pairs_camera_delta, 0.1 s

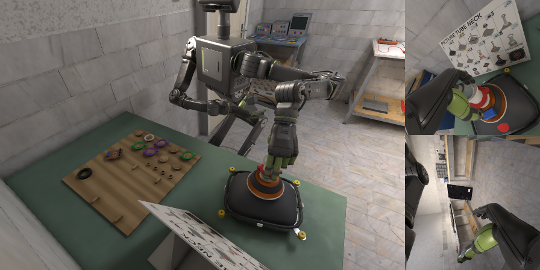R 275 -168 968, 79 -59 16, 61 79 -8, 96, tips 15 -12 123, 21 106 124, 4 106 125, -13 107 122, -28 104 102. L 208 95 580, 2 79 61, 28 -59 76, 66, tips 15 -6 125, 24 -87 126, 6 -87 125, -10 -40 66, -21 -39 60. Base. Camera 650, -3 -78 -62

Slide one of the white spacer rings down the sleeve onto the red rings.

R: position x=+0 y=+0 z=+0 rotation rx=+0.0 ry=+0.1 rz=-0.1 thumb thumb_x=+0 thumb_y=+0 thumb_z=+0 | L: position x=+0 y=-2 z=-2 rotation rx=+0.5 ry=+0.1 rz=-0.1 grip=-1 thumb thumb_x=+0 thumb_y=-1 thumb_z=+0 index index_x=+0 index_y=+0 index_z=+0 middle middle_x=+0 middle_y=+0 middle_z=+0 ring ring_x=+0 ring_y=+0 ring_z=+0 little little_x=+0 little_y=+0 little_z=+0 | base forward=+0 left=+0 turn_left=+0.0
